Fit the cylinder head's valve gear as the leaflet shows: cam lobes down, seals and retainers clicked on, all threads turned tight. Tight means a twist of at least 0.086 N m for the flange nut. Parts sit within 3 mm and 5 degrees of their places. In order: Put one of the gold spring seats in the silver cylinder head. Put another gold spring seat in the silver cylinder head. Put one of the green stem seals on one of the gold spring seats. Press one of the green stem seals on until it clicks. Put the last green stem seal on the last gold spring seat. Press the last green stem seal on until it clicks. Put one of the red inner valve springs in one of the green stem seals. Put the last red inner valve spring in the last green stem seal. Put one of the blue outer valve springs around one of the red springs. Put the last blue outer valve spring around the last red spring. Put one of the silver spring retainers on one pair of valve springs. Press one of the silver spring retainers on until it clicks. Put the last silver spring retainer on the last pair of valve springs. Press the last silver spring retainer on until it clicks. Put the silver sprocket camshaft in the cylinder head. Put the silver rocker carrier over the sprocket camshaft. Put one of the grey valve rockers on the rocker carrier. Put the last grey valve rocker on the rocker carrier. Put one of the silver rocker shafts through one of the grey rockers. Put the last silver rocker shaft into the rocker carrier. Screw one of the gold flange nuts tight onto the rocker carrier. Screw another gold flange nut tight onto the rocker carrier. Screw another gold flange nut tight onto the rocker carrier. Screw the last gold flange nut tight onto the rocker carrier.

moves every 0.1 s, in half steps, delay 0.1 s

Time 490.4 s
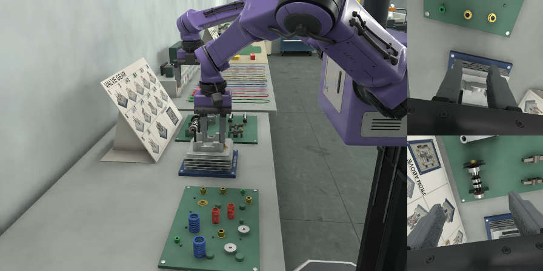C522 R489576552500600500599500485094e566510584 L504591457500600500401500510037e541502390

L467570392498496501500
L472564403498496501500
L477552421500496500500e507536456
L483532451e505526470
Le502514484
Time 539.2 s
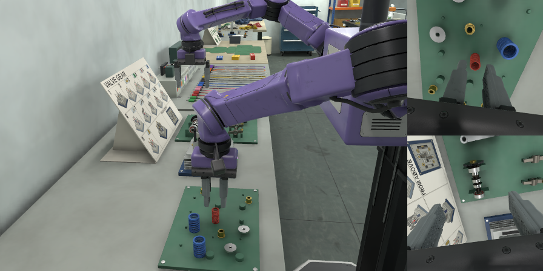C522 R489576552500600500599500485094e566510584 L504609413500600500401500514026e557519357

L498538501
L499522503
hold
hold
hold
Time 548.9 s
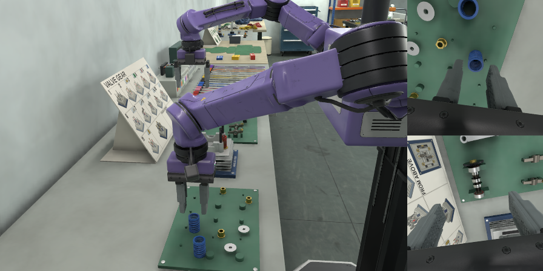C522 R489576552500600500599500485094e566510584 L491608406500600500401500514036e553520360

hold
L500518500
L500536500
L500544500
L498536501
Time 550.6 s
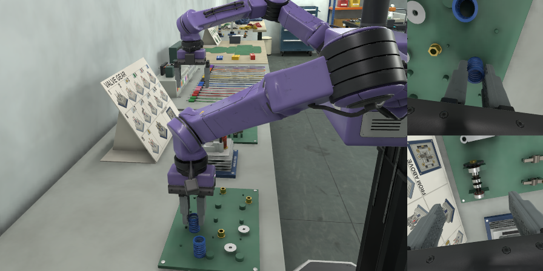C522 R489577552500600500599500485094e566510584 L491615406500600500401500515024e551522361

hold
hold
L500470500
L502440504
L507412521e520472496
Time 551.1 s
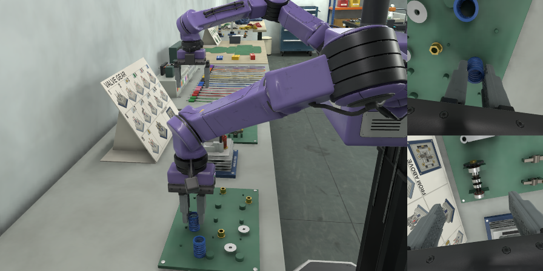C522 R489577552500600500599500485094e566510584 L491613406500600500401500514024e551521361

L512404545
L521414576
L527432599
L531446615
L532452621e474454561
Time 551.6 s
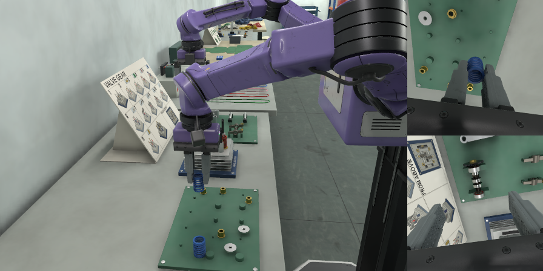C522 R489576552500600500599500485094e566510584 L495595420500600499401500514024e553512365

L534454620
L534454620
L534454620
L532454621e479462578
L532454621
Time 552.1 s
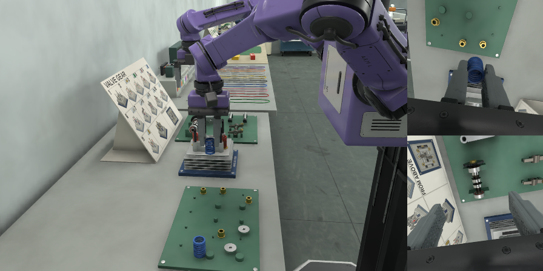C522 R489576552500600500599500485094e566510584 L502584447500600499401500514024e547501380

L533458623
L533466623
L533478625
L531494615e483494588
L527510599
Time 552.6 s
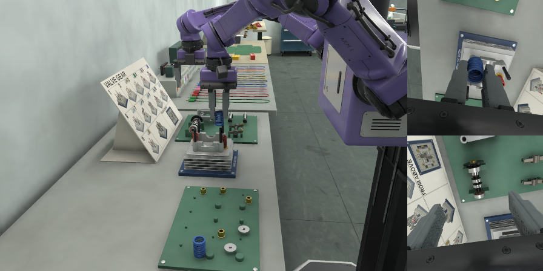C522 R489576552500600500599500485094e566510584 L510577474500600499401500514024e544494401

L517532567
L509550535
L504560514
L502558504
L500540500
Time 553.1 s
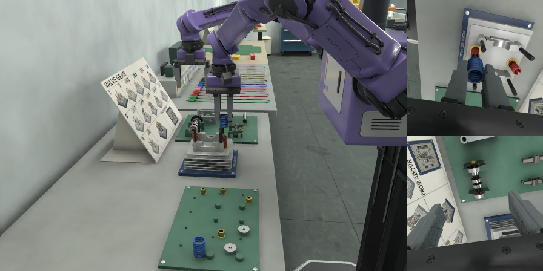C522 R489577552500600500599500485094e566510584 L513585485500600499401500514024e540496413

hold
hold
hold
hold
L500502500
L499506503
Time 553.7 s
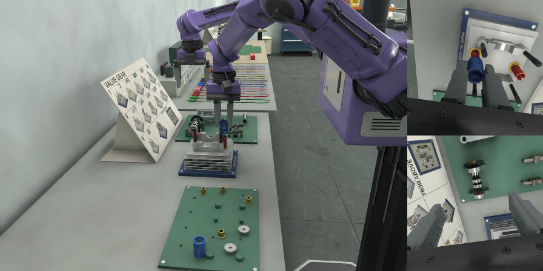C522 R489576552500600500599500485094e566510584 L513589485500600500401500514024e539498414

L499512503
L500516500
L500516500
L500514500
L500516500
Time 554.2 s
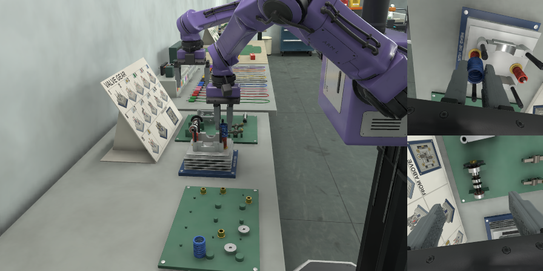C522 R489577552500600500599500485094e566510584 L513592486500600499401500514024e538499415

L500520500
L502528499
L500532500e487518501
L500530500e487518501
L500526500e490514502
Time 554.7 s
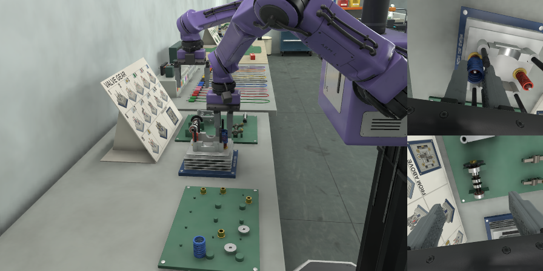C522 R489577552500600500599500485094e566510584 L513598486500600499401500514024e537501417

L499520498
L502514499
hold
hold
L500500500
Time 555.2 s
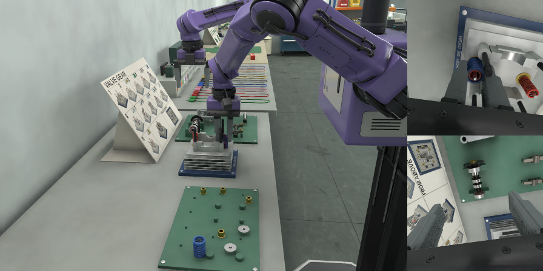C522 R489577552500600500599500485094e566510584 L513601486500600500401500514024e535503417

hold
hold
L500500500500500500510
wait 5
L500470500
L501438497
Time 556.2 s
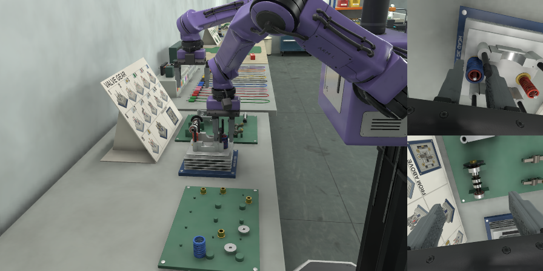C522 R489577552500600500599500485094e566510584 L513601486500600500401500514034e535503417

L499412492
L497410477
L492434449
L485464419e518490419
L480492391
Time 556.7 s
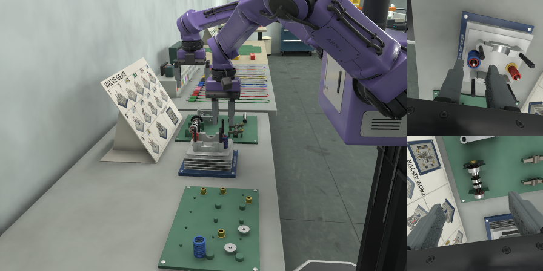C522 R489576552500600500599500485094e566510584 L512586482500600500401500514034e541496411

L478510377
L478524370
L478532370e522528397
L479536372
L477538373500500500500
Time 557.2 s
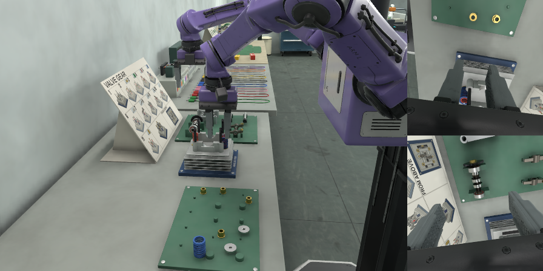C522 R489576552500600500599500486094e566510584 L507587456500600500401500514034e545499389

L476538371
L478538370e537546413
L478538370e539550418
L479538372e542554424
L476538371e543554432
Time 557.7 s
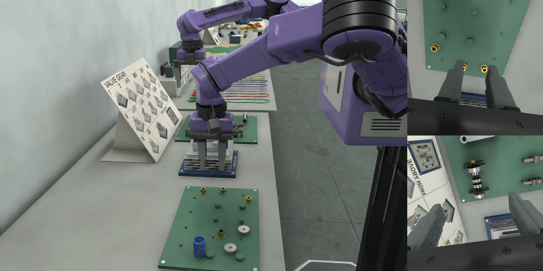C522 R489576552500600500599500485094e566510584 L502595428500600501401500514034e552508368

L476538371e543556438
L476538371e544556445
L479538372
L479534383
L482530401
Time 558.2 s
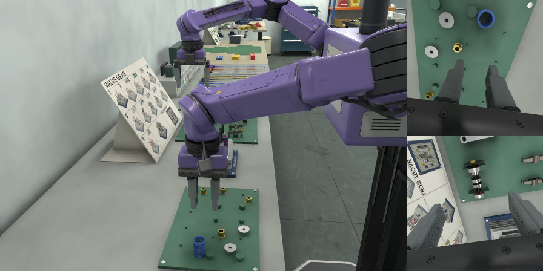C522 R489577552500600500599500485094e566510584 L497604400500600501401500514034e562521354

L488520436
L495508467
hold
hold
hold
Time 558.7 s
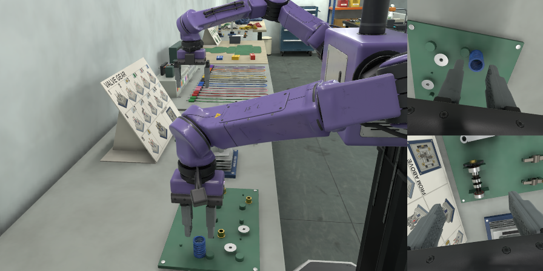C522 R489576552500600500599500485094e566510584 L495608387500600501401500514034e566526350

L497520499
L496538500
L496544500
L498534501
L500520500
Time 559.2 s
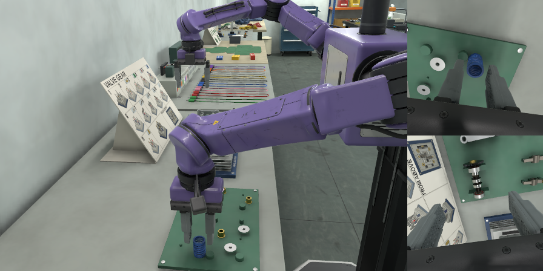C522 R489576552500600500599500485094e566510584 L494613387500600500401500514034e564526351

hold
hold
hold
L500500500500500500487
hold
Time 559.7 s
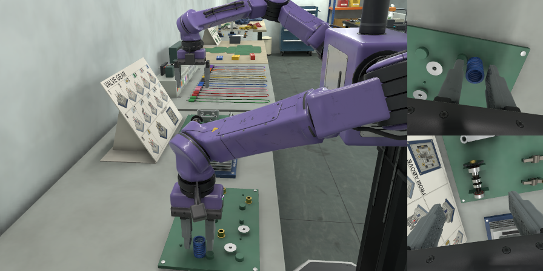C522 R489576552500600500599500485094e566510584 L494615387500600500401500514034e563526352

hold
hold
hold
L500500500500502500496
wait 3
L501468502e509498496
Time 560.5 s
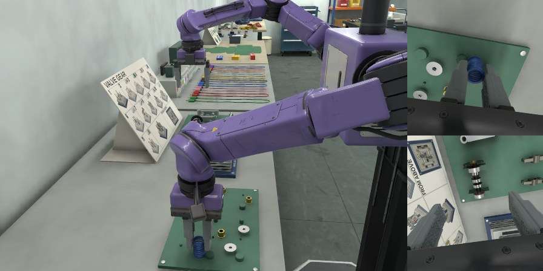C522 R489576552500600500599500485094e566510584 L494615387500600500401500515025e563526352

L499438509e514490496
L498416536e503472507
L499416564e487456521
L497430597e465444541
L496446619e452440555
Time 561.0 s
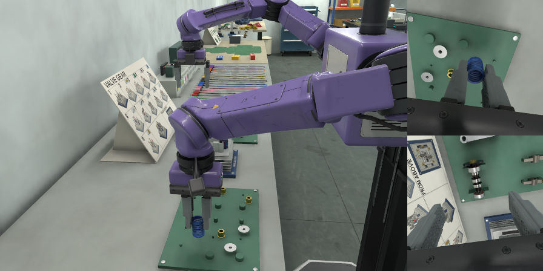C522 R489576552500600500599500485094e566510584 L494603392500600500401499515025e564522352

L496458630e444440567
L496462634e442444574
L498464633e444452578
L496464634e448456583
L496462634e452460587
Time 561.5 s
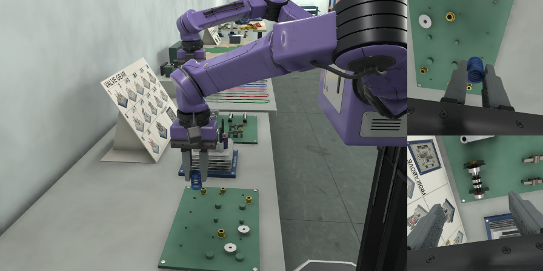C522 R489576552500600500599500485094e566510584 L493593419500600499401500515025e552509367

L496462634e455464593
L497462636e458470596
L497462636e462476601
L494462635e467482603
L494464635e471488606
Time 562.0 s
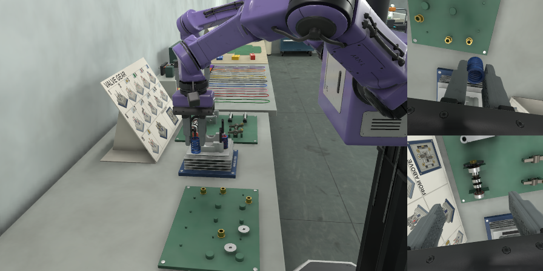C522 R489577552500600500599500485094e566510584 L493584449500600499401500515025e543501388

L495472637e474496609
L495480637e475504610
L496490634e478514612
L495498626e482522605
L496518597
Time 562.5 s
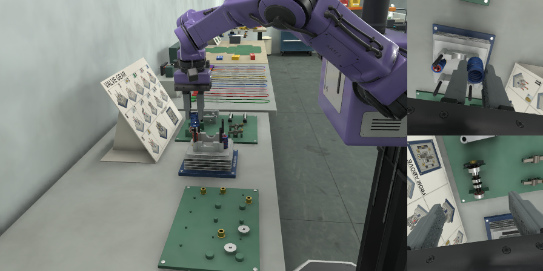C522 R489576552500600500599500485094e566510584 L492579478500600499401500515025e537500412

L497538564
L496554532
L497556512
L498542501
hold
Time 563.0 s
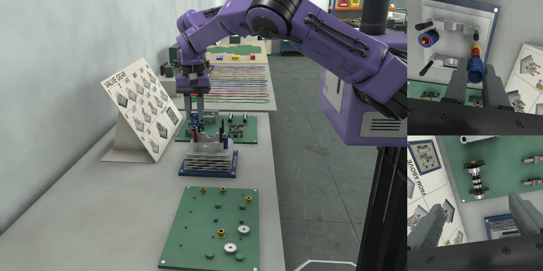C522 R489577552500600500599500485094e566510584 L491587493500600500401500515025e534506425

hold
hold
hold
L500502500
L498506501
L500512500
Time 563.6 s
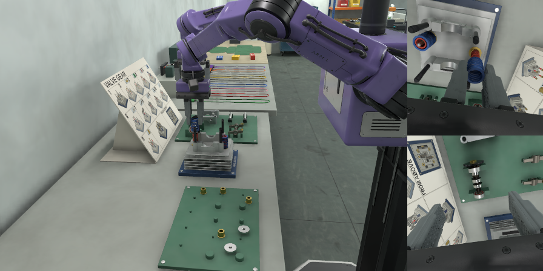C522 R489577552500600500599500485094e566510584 L491589492500600500401500515025e534507425

L500514500
L500514500
L500514500
L500516500
L500522500
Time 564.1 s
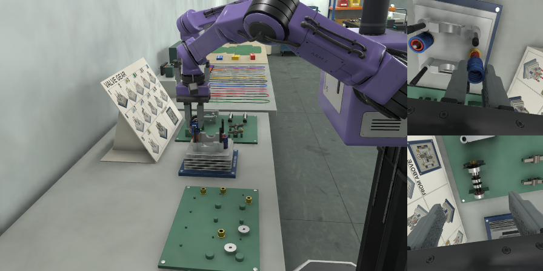C522 R489577552500600500599500485094e566510584 L491592493500600500401500515025e533508426

L500528500
L500532500
L500530500
L502526499
L502520499
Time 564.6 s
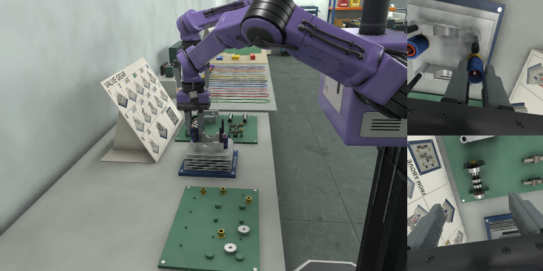C522 R489577552500600500599500485094e566510584 L491598493500600500401500515025e532511427

L502514499
L500508500
Le495506498
hold
hold
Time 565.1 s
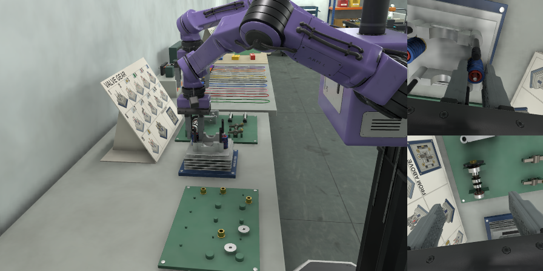C522 R489576552500600500599500485094e566510584 L491601493500600500401500515025e531512427

hold
L500500500500498500510
hold
hold
hold
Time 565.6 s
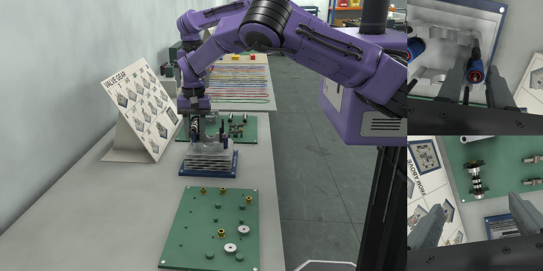C522 R489577552500600500599500485094e566510584 L491601493500600500401500514035e531513427

hold
hold
L500470500
L501442497
L501416493
L507410482
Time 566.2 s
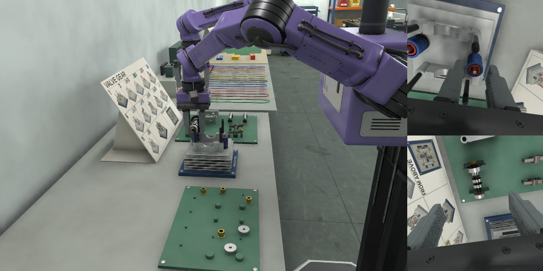C522 R489577552500600500599500485094e566510584 L491595492500600500401500514035e532510426

L514428457e519460453
L523456432e519464431
L529484405e520468409
L535500387e524472398
L538514380e529480394
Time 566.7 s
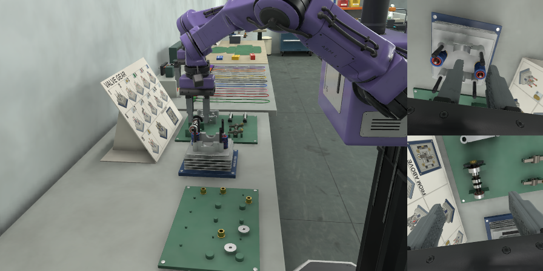C522 R489577552500600500599500485094e566510584 L495584480499600500401499514035e536501414

L539524377e532488395
L538532380e533498399
L539538381e534506401
L539542381e537514404
L537544382e540520405
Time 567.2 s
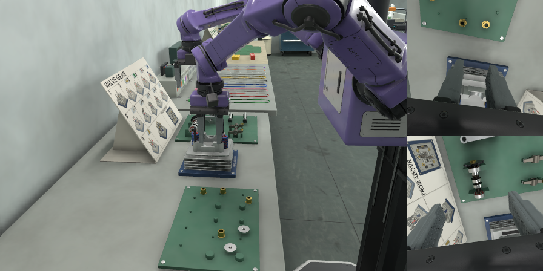C522 R489577552500600500599500485094e566510584 L503589453499600501401499514035e543499391

L537544382e546526404
L537544382497500499500e551532405
L539544381
L539542381
L539542381
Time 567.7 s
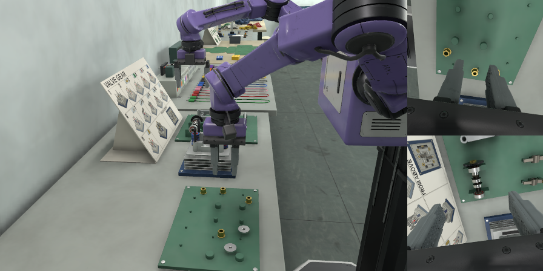C522 R489577552500600500599500485094e566510584 L511599427500600500401500514035e554505369

L538542384e582570411
L534540396e580576423
L529534414e572572439
L519522447
L509512475
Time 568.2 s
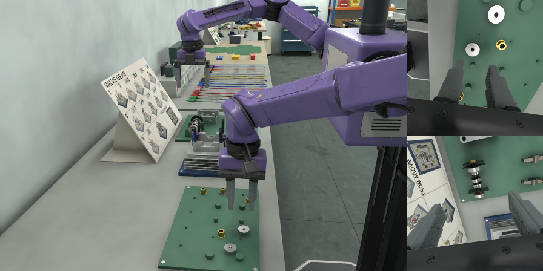C522 R489576552500600500599500486094e566510584 L518607405500600501401500514035e572520350

hold
L501502497
hold
L501502497
L501518497
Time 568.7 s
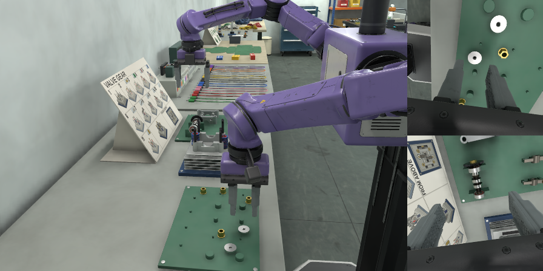C522 R489577552500600500599500485094e566510584 L519608403500600500401500514035e574522348

L502538499
L500552500
L500554500e482522499
L499544498
L502532499
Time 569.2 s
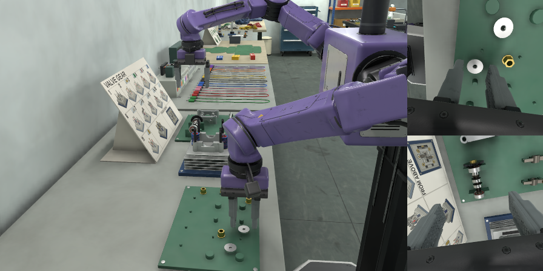C522 R489577552500600500599500485094e566510584 L519617403500600499401500514035e571524349

hold
hold
hold
L500500500500500500487
hold
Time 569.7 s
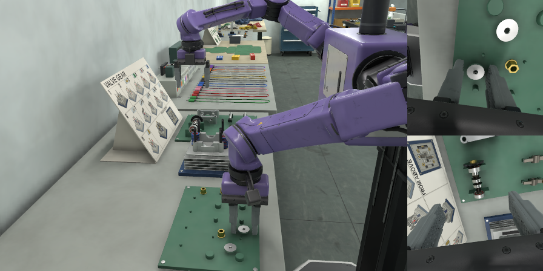C522 R489576552500600500599500485094e566510584 L519619403500600499401500514035e570526349

hold
hold
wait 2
L500470500
L499436503
L498404512e527468502
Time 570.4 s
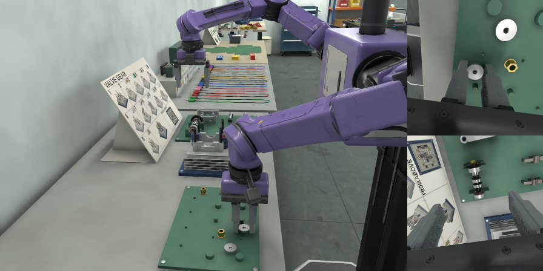C522 R489577552500600500599500485094e566510584 L519617403500600500401500514024e570525349

L498394527e515452511
L496404558
L493424590
L492444614
L491456628e423422591
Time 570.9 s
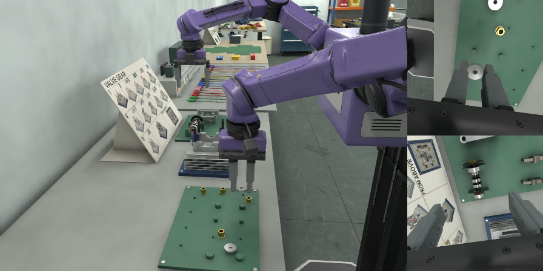C522 R489576552500600500599500485094e566510584 L518597413500600499401500514024e571513353

L492460634e426434597
L492462634e432444601
L492462634e441452603
L490462635e449460606
L490462637e456468606
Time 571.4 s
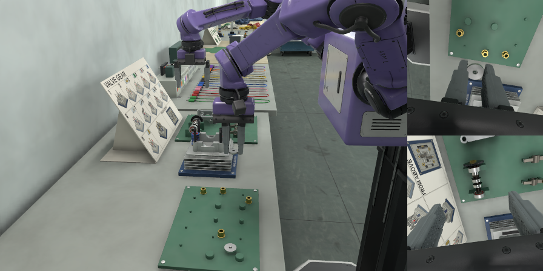C522 R489577552500600500599500485094e566510584 L516588442500600498401500514024e555498375

L490462637e459476609
L490470637
L490478635
L491492628
L492506614
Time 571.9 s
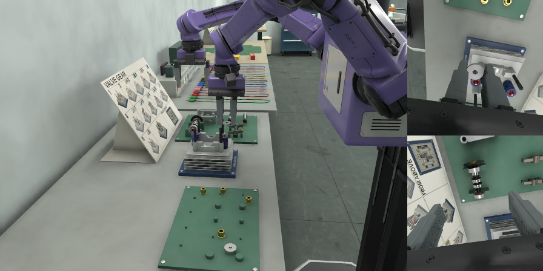C522 R489576552500600500599500485094e566510584 L514581471500600498401500514024e547492400

L495530580
L496548547e473526544
L497562519
L498560505
L498542501
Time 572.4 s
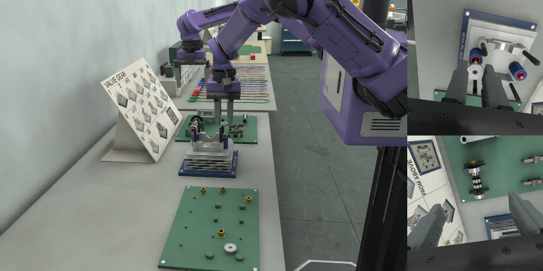C522 R489576552500600500599500485094e566510584 L513589485500600499401500514024e541496416

L501520502
hold
hold
hold
L500502500
L498504501
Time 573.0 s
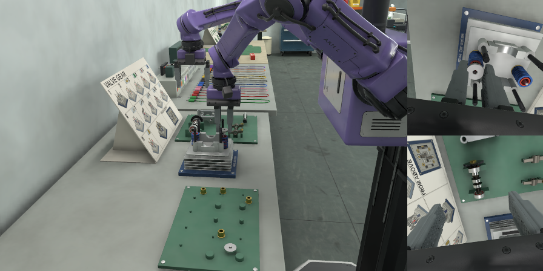C522 R489576552500600500599500485094e566510584 L513593485500600499401500514024e539498417

L498508501
L500510500
L500514500
L500516500
L500514500
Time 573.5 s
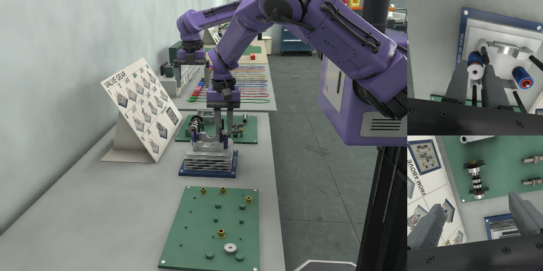C522 R489577552500600500599500485094e566510584 L513595485500600499401500514024e539498418

L500510500
L500506500
hold
hold
hold
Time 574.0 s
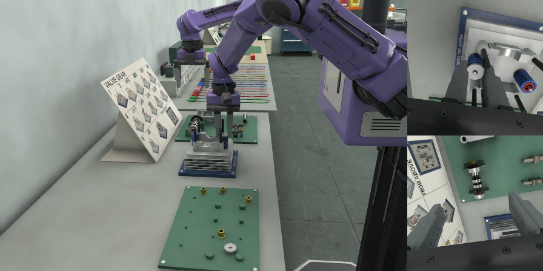C522 R489577552500600500599500485094e566510584 L513597486500600499401500514024e538499418

L502500499500500500506
hold
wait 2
L500496500
L500492500
L500490500
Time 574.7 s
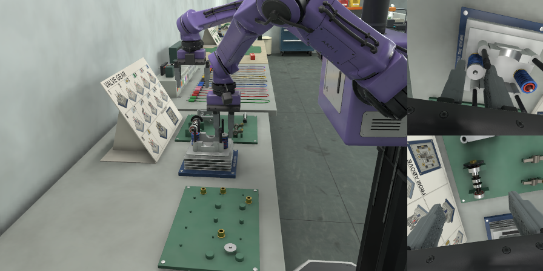C522 R489577552500600500599500485094e566510584 L513597485500600499401500514030e538499418

L500490500
hold
hold
hold
L500500500500500500484
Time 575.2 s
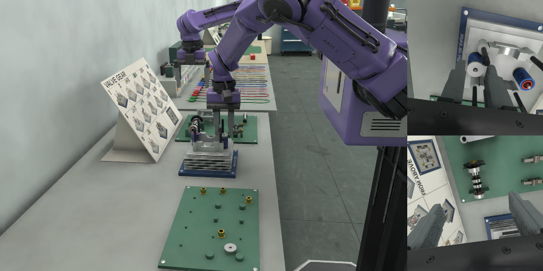C522 R489577552500600500599500485094e566510584 L513596486500600499401500514030e539498418

hold
hold
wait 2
L500504500
L500506500
L499506498
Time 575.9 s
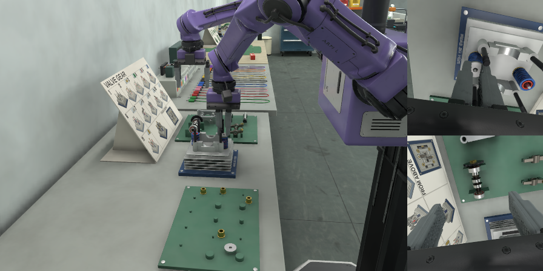C522 R489577552500600500599500485094e566510584 L513596486500600499401500514014e539499418

hold
hold
L500506500
L500512500
L500516500
L500522500
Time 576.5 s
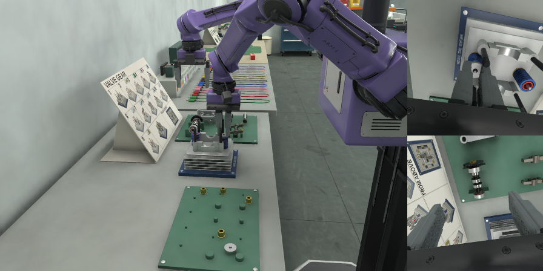C522 R489576552500600500599500485094e566510584 L513596486500600500401500514014e538499418

L499524498
L499526498
hold
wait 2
L499510498
L499496498
